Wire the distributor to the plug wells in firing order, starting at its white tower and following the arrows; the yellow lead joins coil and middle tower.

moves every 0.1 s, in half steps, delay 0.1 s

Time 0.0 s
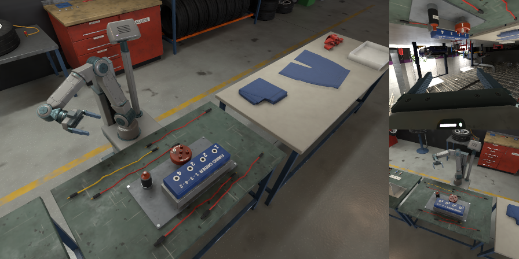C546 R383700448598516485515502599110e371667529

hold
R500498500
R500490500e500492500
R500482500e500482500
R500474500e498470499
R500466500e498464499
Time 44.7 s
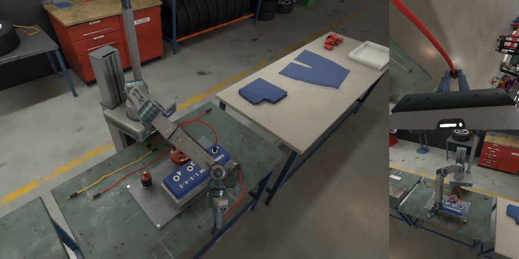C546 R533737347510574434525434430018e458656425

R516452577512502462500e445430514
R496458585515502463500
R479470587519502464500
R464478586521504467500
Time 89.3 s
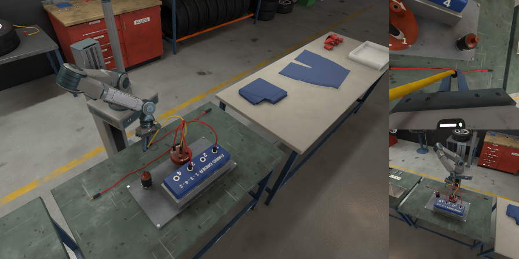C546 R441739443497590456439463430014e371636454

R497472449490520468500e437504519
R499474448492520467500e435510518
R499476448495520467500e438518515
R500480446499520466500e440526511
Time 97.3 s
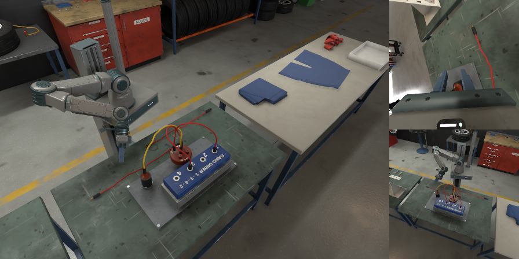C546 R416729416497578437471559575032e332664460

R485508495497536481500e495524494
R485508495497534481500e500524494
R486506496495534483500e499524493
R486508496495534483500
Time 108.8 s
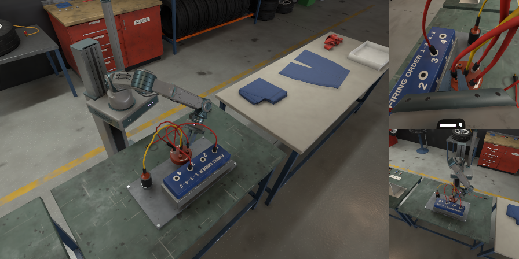C546 R497736450466570437412500547014e446646464

R500512508
R499526511
R500526508
R499516501
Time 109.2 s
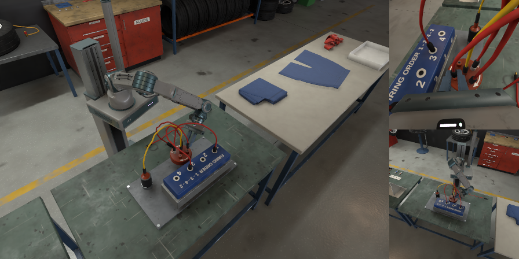C546 R497739452466570437412500547014e448648464

R495512494
R495514491
R497516494
R499516499
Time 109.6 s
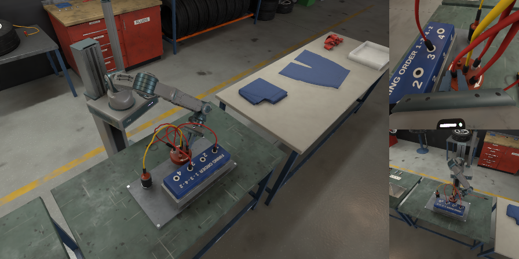C546 R496742451466570437412500548014e449650464

R500514500
hold
hold
R500510500503500500500
R501518501
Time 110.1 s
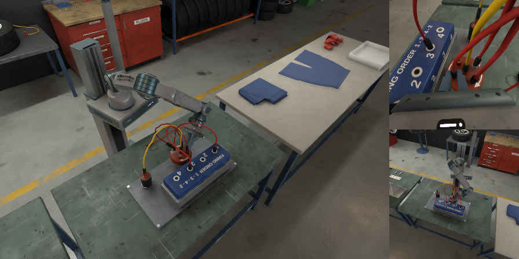C546 R496743451466570437412500548014e449651464

R500524503e503520492
R500530503504500499500
R501536501
R500536503509500498500
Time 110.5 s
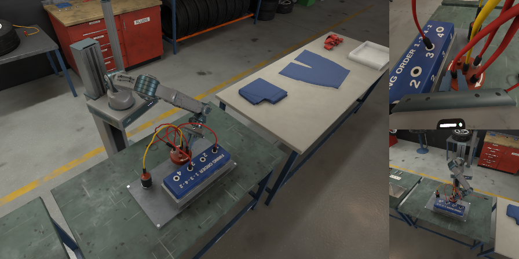C546 R496745451465569436412500548014e450653463

hold
hold
R500526503507498499500
R500514503506498500500
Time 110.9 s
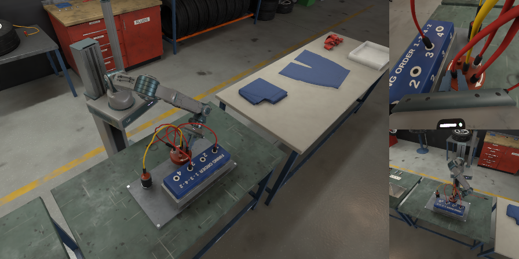C546 R496745451466569436412501548014e450653463

R500506503
R500500503
R500498503503500500500
R500496503
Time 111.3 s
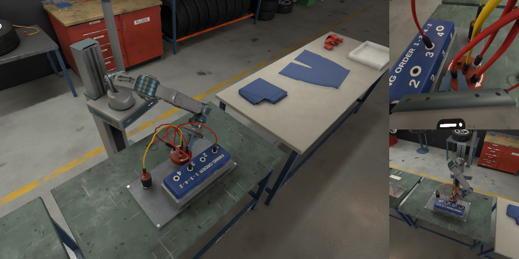C546 R496745451466570437412500547014e449652463

hold
R500496503
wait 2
R500496503500500500510
hold
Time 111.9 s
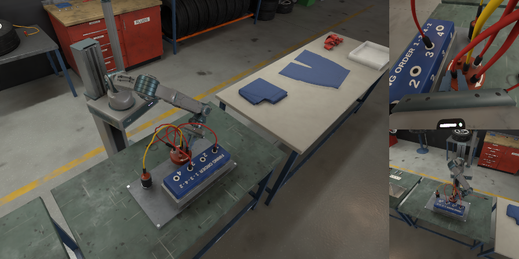C546 R496745451466570437412500547023e449652463

hold
hold
R504496504
R508486515
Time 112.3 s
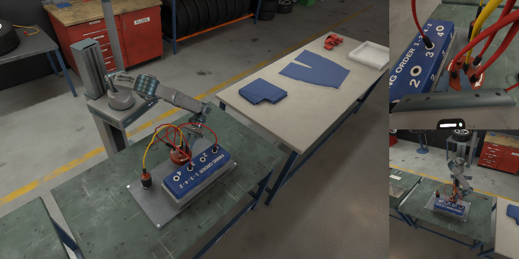C546 R497744452466570437412500547024e449651464

R516472526
R521458538
R524448551502502496500e507476523
R522442561505506490500e500472521
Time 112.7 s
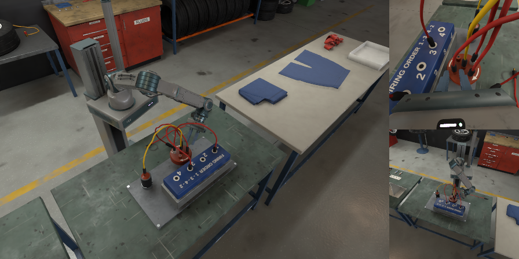C546 R501736459466571438412500548024e451647468

R514448560507512483512e492468515
R506462551508518476500
R496476544511522471500
R491482541513524470500
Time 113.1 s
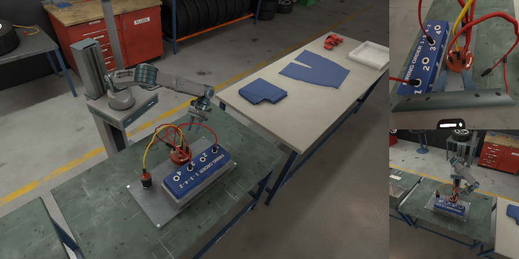C546 R502728471472579446419511558036e447640469

R485484540514526471500
R482488543514526471500
R479492543516526473500
R476494543515526475500e455480486
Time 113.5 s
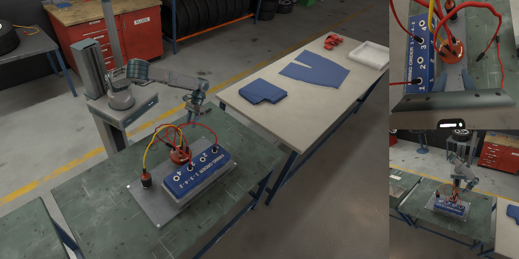C546 R499725480480589459435519573036e439634468

R476498543517526477500e457484485
R475502541517528477500e455484486
R472504538517528477500e453484486
R471506537518528478500
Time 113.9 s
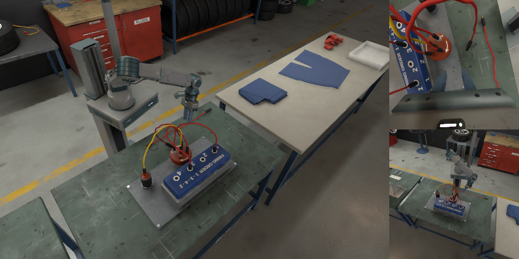C546 R493725488490596473454520587036e430631465

R468510534521528478500
R466514531521528481500
R465516526521530481500
R466516525522530483500
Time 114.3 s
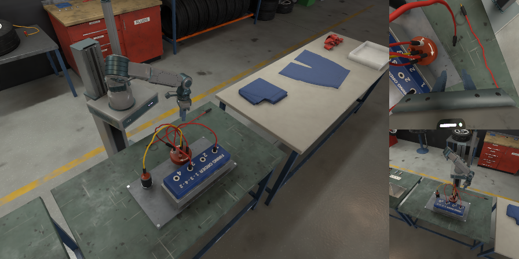C546 R486727495500599488476511596036e419628462

R465518521523530484500
R464522519523528487500
R464526514523528487500e445514474
R464528511523528487500e442518471
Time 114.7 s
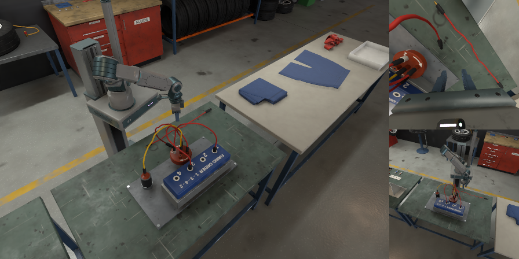C546 R479732499509600504497497600036e407629458

R463536501520524490500
R464550487513516494500
R474546483
R488524489503502500500
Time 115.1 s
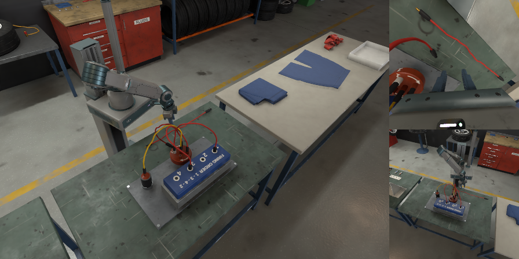C546 R472741497515598512510486599036e400633453

hold
hold
R490520480499500499500
R478540461499502499500
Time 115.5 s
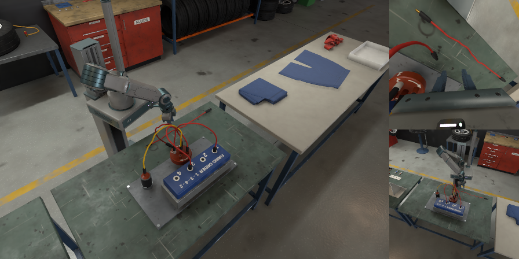C546 R471743495515598512510486599036e399634452

R473556449499502499500e476532476
R474564450499502499500e482540474
R480572456499504499500e493544471
R485576465497504497500e504548472
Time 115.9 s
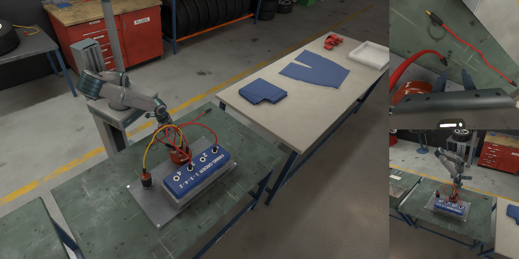C546 R466756485517598512512486598036e395642447

R494578478e517558471
R502576490e526562472
R506562497e525556477
R507544502
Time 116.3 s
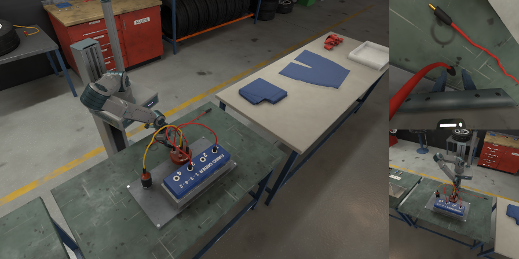C546 R466771482518598511512487598036e399654441

R504522502
R501508501
hold
hold
R503502500
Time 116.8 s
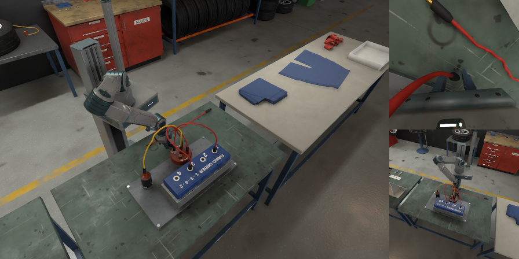C546 R466774482518598511512487598036e401657440

R506502500500500500464
R504502499
hold
hold
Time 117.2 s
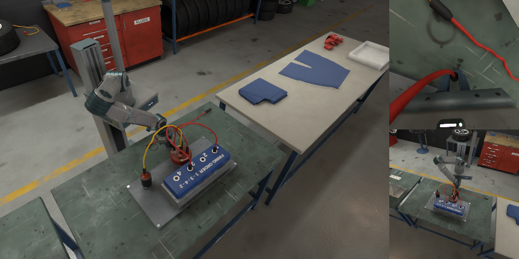C546 R467775482518598511512487598018e402658440

hold
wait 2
R496474490499500496500
R495448480496498490500
R509434471493496480500e445450520
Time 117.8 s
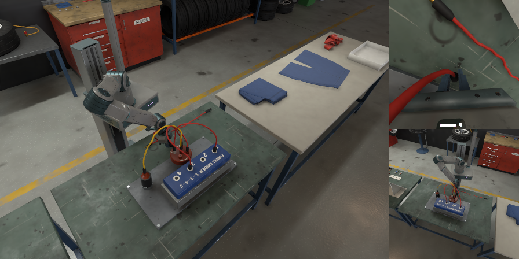C546 R467770480521597510512488599018e398652442

R526438466490494471500e437470514
R536442465491492466500e434486508
R540444472491490463500e436500504
R538444482492488464500e436510501
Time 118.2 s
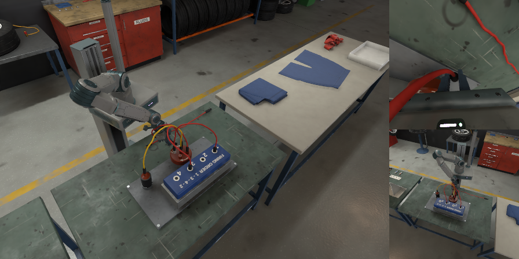C546 R473757474542590505504493600018e385648444

R536444492495484464500e439514501
R531442499496480466500
R525444507497476467500
R515446516499472472500
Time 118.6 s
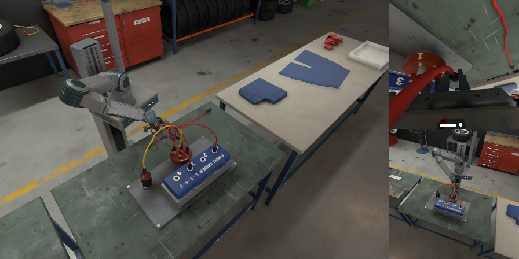C546 R480745473562578510489497599018e374649445

R503450524497470476500
R492458526497466481500
R482466527496464487500
R470474524496462493500
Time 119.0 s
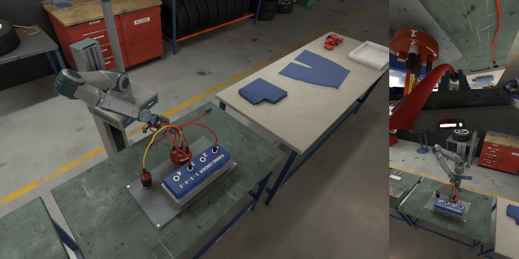C546 R478736478569569524465502594018e374636453

R461480522492462497500
R450490513489464502500
R443498505485466508500
R438506491481470512500
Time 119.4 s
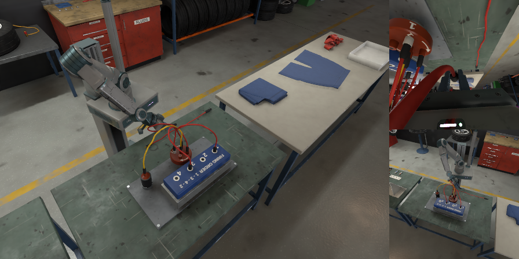C546 R468734481560572535442509581018e383619466

R436512480478472514500
R434516462475476517500
R436518450471480518500
R437514436468484518500
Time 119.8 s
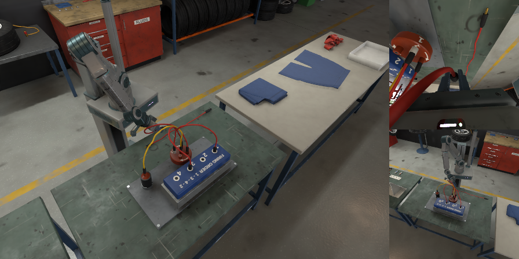C546 R455736474546583531428515568018e388611476

R436508426467488517500
R438498416467492514500
R440488412468490510500
R452476425474482501500
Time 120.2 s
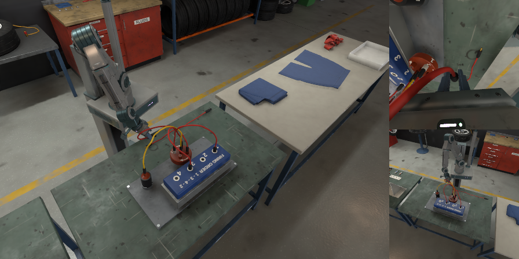C546 R442736457536592513421523557018e390607483

R465470446479472495500e465494515
R474468456484468491500e460500509
R478468458485466489500
R482468457486466488500
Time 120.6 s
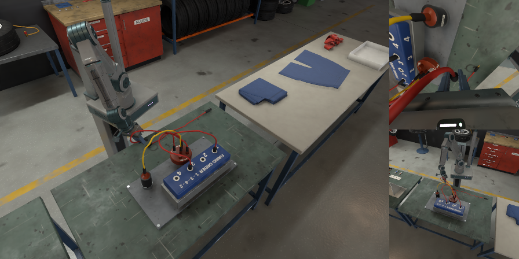C546 R436730447537592509412532534018e383606486

R483468454486466488500
R483468451485468486500
R486466448484468485500
R486464445484470482500
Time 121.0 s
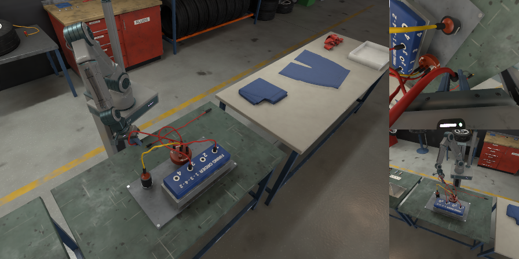C546 R434725438537592510407537505018e380607485

R488464444486470478500
R486464440487472474500
R485462435487474471500
R487460434488474468500
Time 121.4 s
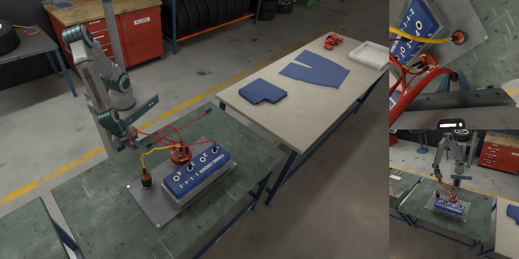C546 R435721428535593508410536475018e379609482

R488460433491474463500
R490462431494474460500
R488498505501504499500 B500500500
R487498503501504499500
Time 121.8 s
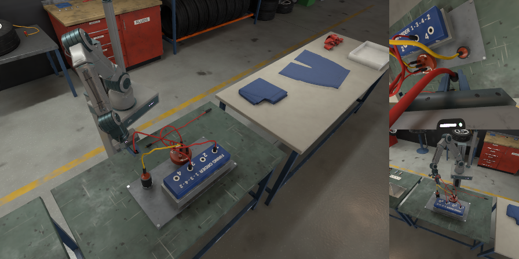C546 R437719421529596501415527455018e383609481

hold
hold
hold
R494488500
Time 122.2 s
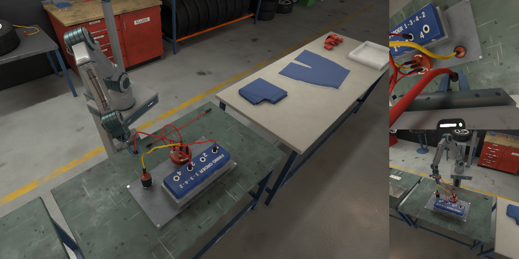C546 R437719421529596501416527454018e382609480

R495492497
hold
R496494498
R496494498
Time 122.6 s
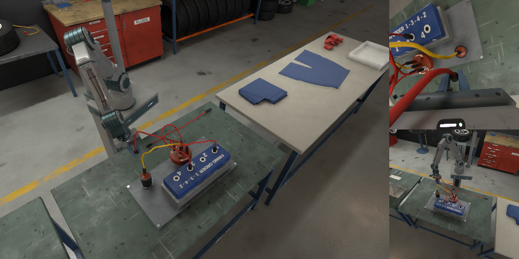C546 R438720422530595501416527454018e382609480

R499496499
hold
R497496500
R497496500
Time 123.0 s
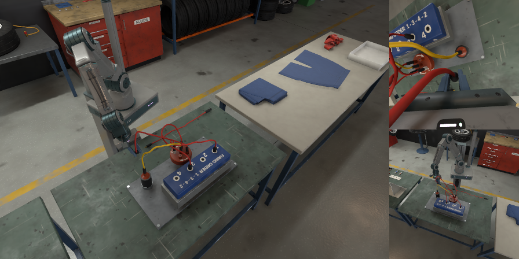C546 R438720422531595502416528454018e382610479

R499498499
R499496499
R500494500503496489500
R507492505498482489500
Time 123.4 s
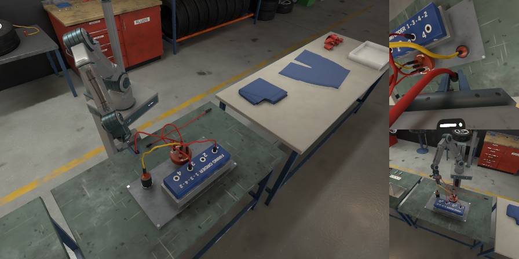C546 R439720422532595503417530453018e381610479

R514492509492470488500
R516492512492466488500
R518492514491464490500
R519494515489464491500
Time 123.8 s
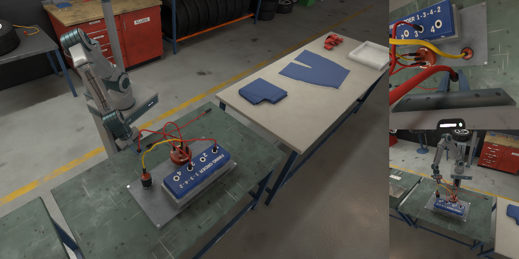C546 R441719424537593504432530433018e378611478

R522498518488464495500
R522498518488464495500
R520496517488462495500
R519496515488462495500
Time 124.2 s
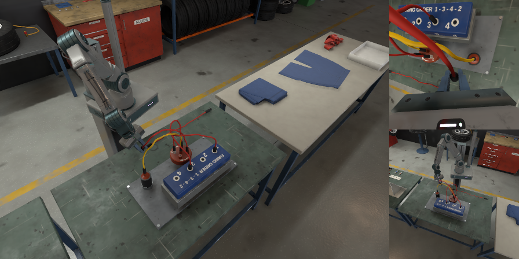C546 R445719428539592506453525415018e376612477

R518496514486464496500
R516498512486464496500e483510493
R511498509486464496500
R504498504488464495500
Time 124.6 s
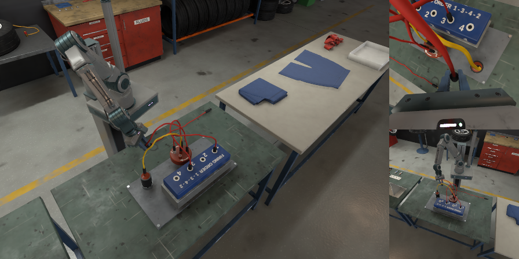C546 R449718430540592507478517404018e373614476

R501498501488464495500
R500500500486464496500
R500500500486464496500
R501500501486464496500
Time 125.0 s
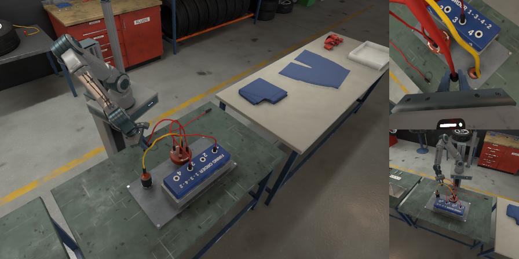C546 R449718431541591509505507400018e369616474

R500498500489468497500
R500498500495482497500
hold
hold
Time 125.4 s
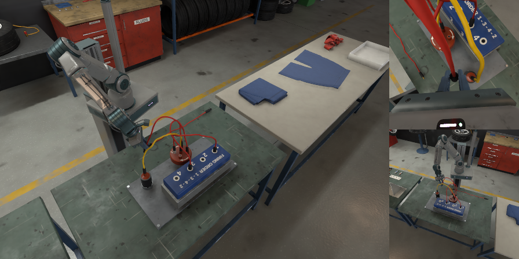C546 R449718430541591510519502402018e366618473

hold
R486482496
R470464487
R452458467
R447468446
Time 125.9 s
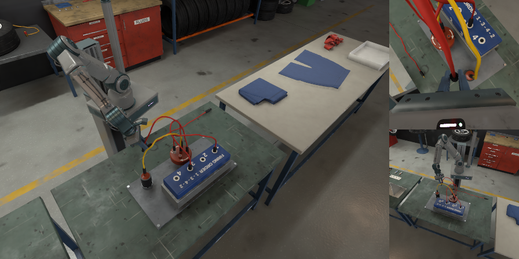C546 R445713429541591510519502402018e363617476

R466484423
R498500411500500494500
R534514408501500489500
R553520415502500482500
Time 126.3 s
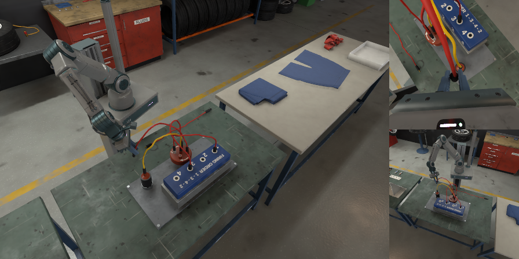C546 R441711412544589510519502402018e362626466

R567524425501500477500
R576528435502500475500
R586534456501500477500
R592538477503500479500
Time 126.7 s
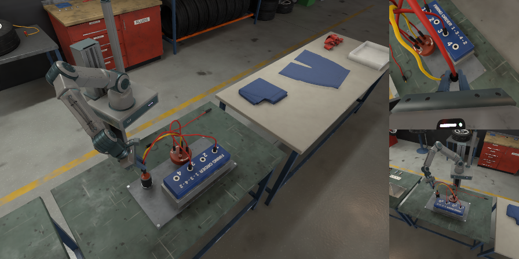C546 R455716397557581513520501402018e366642452

R592542507501500486500e529550463
R586544528499502493500
R580540539
R573536540
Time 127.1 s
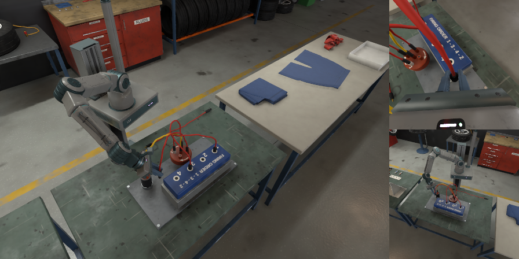C546 R473725399563576513520500402018e374649446

R561532529
R547524520
R528512510
hold
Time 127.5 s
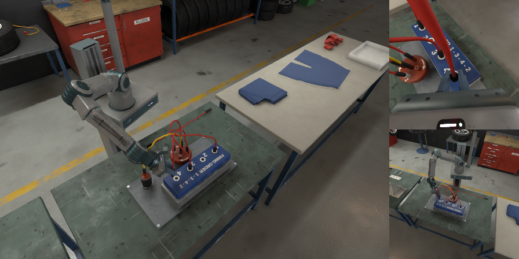C546 R485731405563576513520500402018e381650444

hold
hold
R500500500
hold
R500502500500500497500
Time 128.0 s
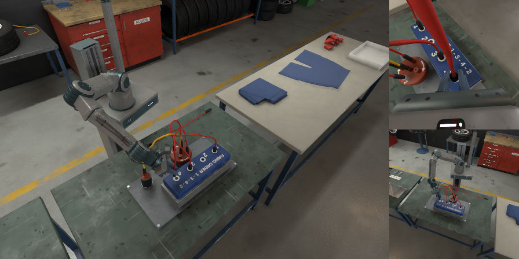C546 R485731405563576513520500402018e381651444

R500512500501500489500
R500524500503500482500
R504526499502500485500
R511522501
